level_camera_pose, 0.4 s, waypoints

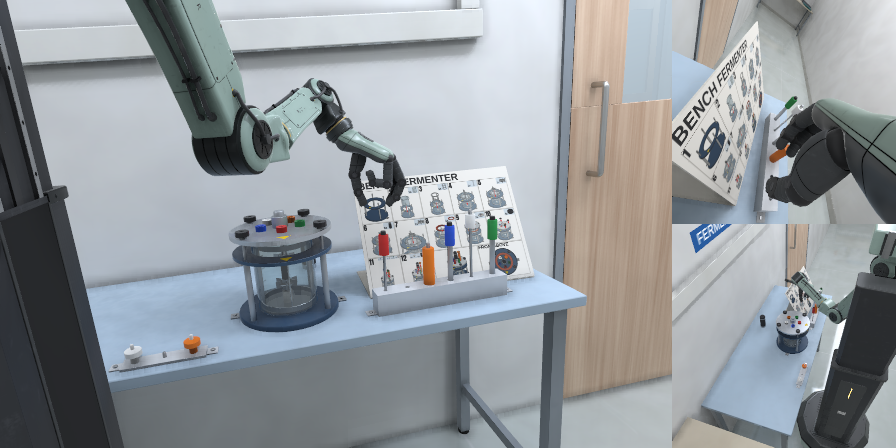R 77 196 987, 0 100 0, 99 0 -15, 42, tips 20 25 149, 31 87 149, 8 87 150, -13 49 80. Base. Camera 439, -2 24 97, 100 8 0
R519549497500600500599500485042t500500500i500500500m500500500r500500500 B500500500

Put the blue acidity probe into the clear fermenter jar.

R546551487500600500581500441042m500501499
